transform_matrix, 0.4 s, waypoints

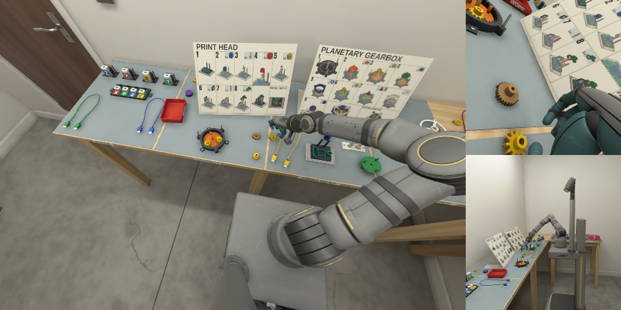R 477 73 47, 4 3 -100, 71 71 5, 15, tips 14 20 90, 14 59 92, 6 36 62. Base. Camera 2 171 685, 46 9 -89, 19 -98 0
matrix: -0.706 0.707 0.039 0.477 0.708 0.705 0.031 0.073 -0.005 0.049 -0.999 0.047; gripper: 0.015; thumb: 0.014 0.020 0.090; index: 0.014 0.059 0.092; middle: 0.006 0.036 0.062
base: 0.000 0.000 0.000

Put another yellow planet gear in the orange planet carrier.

matrix: -0.706 0.707 0.037 0.477 0.708 0.705 0.039 0.075 0.002 0.054 -0.999 0.008
